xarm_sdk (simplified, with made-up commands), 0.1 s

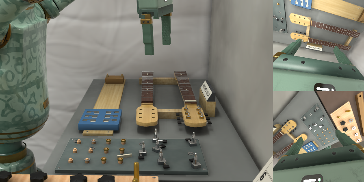R 530 -288 318, 6 3 -100, -38 -92 -5, 110. L 534 165 355, 0 0 -100, 0 100 0, 110. Base. Camera 502 -1183 469, -3 96 -29, 100 3 -1
right.set_servo_cartesian([530.0, -287.7, 318.1, -177.2, -2.7, -22.3])
right.set_gripper_position(850)
left.set_servo_cartesian([533.6, 164.6, 355.2, -180.0, 0.2, -179.9])
left.set_gripper_position(850)
base.move(0.0, 0.0, 0.0)

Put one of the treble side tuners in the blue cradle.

right.set_servo_cartesian([585.8, -298.1, 265.5, -176.5, -2.9, -33.9])
left.set_servo_cartesian([533.8, 164.5, 355.3, -179.9, 0.2, -179.9])
base.move(0.0, -0.1, 0.0)
